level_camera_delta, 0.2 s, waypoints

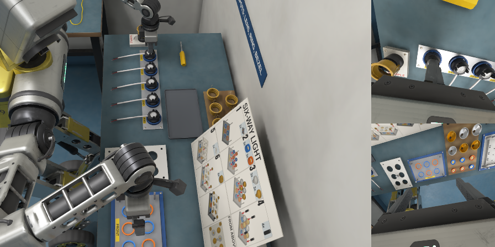R -50 770 287, 0 100 0, 11 0 -99, 110. L -70 1030 1057, 0 100 0, 10 0 -99, 0. Base. Camera 1081, 6 83 56, 100 -7 0

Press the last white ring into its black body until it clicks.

R500500500 L500497501500500499500 B500500500
